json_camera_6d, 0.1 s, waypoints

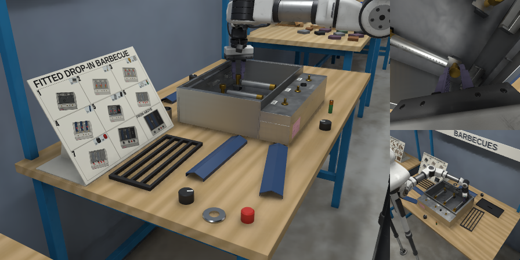R 177 -223 1588, 2 91 42, -99 8 -13, 23. Base. Camera 543, -2 -91 -42
{"arm": {"position": [0.177, -0.223, 1.588], "rotation": [0.150, 0.411, -0.899, -0.989, 0.079, -0.128], "gripper": 0.023}, "base": [0.000, 0.000, 0.000]}

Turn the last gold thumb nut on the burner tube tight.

{"arm": {"position": [0.178, -0.223, 1.587], "rotation": [0.155, 0.410, -0.899, -0.988, 0.081, -0.133], "gripper": 0.033}, "base": [0.000, 0.000, 0.000]}
